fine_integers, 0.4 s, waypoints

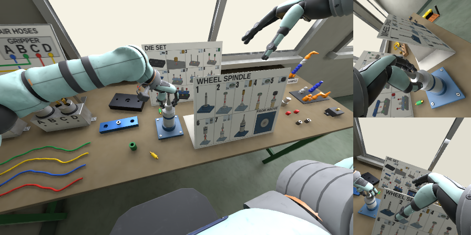R 378 -312 386, 12 46 -88, 97 -25 0, 81, tips 13 -10 103, 18 89 104, 3 90 105. L 458 -115 160, 0 1 -100, -12 99 1, 29, tips 14 -18 104, 21 -60 106, 5 -59 105. Base. Head -19 44. Camera 146 -27 492, 57 -23 -79, -32 -95 5
37845,-31170,38570,-22095,-17018,-5511,8060,1268,-1039,10329,1782,8901,10427,341,8964,10528,45835,-11533,16028,1940,-31351,-165,2866,1399,-1843,10423,2098,-5990,10577,522,-5949,10481,0,0,0,-3295,7635

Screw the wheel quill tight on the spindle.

37828,-31296,38547,-22107,-17014,-5507,8060,1258,-1031,10331,1784,8896,10429,337,8961,10529,45633,-11715,16064,15346,-27384,-33,3056,1299,-1743,10423,1999,-6150,10579,522,-6049,10481,-14,-11,2,-3291,7635
